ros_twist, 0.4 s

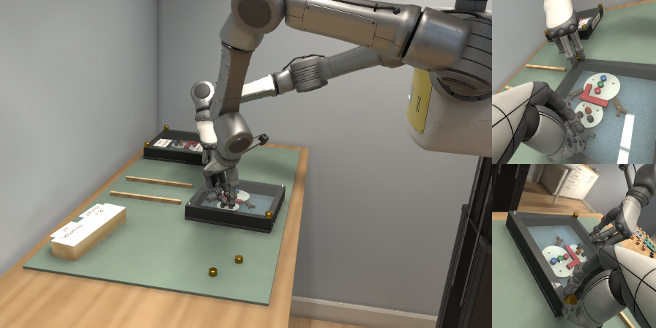R 629 -250 68, 0 1 -100, -40 92 1, 13, tips 16 36 134, 27 62 135, 6 68 135, -11 46 61. L 545 -50 71, -24 -4 -97, -71 69 15, 5, tips 17 -40 135, 26 -61 135, 7 -61 135, -11 -43 71. Base. Camera 353 1172 635, 12 -93 -35, -99 -15 6

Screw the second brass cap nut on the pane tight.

right_twist: {linear: {x: 0.003, y: 0.003, z: -0.005}, angular: {x: 0.01, y: 0.01, z: 1.12}}
right_gripper: {position: 0.024}
right_thumb: {thumb_x: -0.003, thumb_y: -0.011, thumb_z: 0.000}
right_index: {index_x: -0.001, index_y: 0.023, index_z: -0.001}
right_middle: {middle_x: 0.003, middle_y: 0.003, middle_z: 0.000}
right_ring: {ring_x: 0.000, ring_y: -0.005, ring_z: 0.020}
left_twist: {linear: {x: 0.000, y: 0.001, z: 0.000}, angular: {x: 0.00, y: 0.00, z: 0.00}}
left_gripper: {position: 0.014}
left_thumb: {thumb_x: 0.000, thumb_y: 0.000, thumb_z: 0.000}
left_index: {index_x: 0.000, index_y: 0.000, index_z: 0.000}
left_middle: {middle_x: 0.000, middle_y: 0.000, middle_z: 0.000}
left_ring: {ring_x: 0.000, ring_y: 0.000, ring_z: 0.000}
cmd_vel: {linear: {x: 0.000, y: 0.000}, angular: {z: 0.000}}
